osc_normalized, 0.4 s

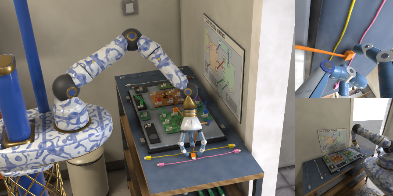R 527 -199 15, -10 -45 -89, -19 -87 46, 41, tips 0 29 103, 25 14 147, -25 14 147. Base. Camera 109 -1515 1053, 16 86 -49, 97 -22 -6

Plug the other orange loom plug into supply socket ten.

[0.002, 0.001, -0.019, 0.000, 0.000, 0.000, 0.42, 0.000, 0.000, 0.000, 0.000, 0.000, 0.000, 0.000, 0.000, 0.000, 0.000, 0.000, 0.000]
